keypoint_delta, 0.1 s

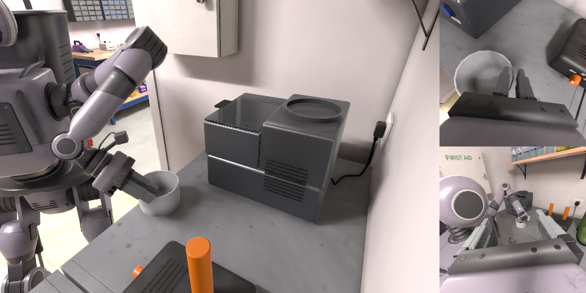R -711 40 411, 96 7 28, 29 -8 -95, 94. L -180 396 455, 75 66 -2, -6 4 -100, 18. Camera 479, -1 50 86, 100 2 0

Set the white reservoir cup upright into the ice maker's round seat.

R500500500 L508517500500499502500500493
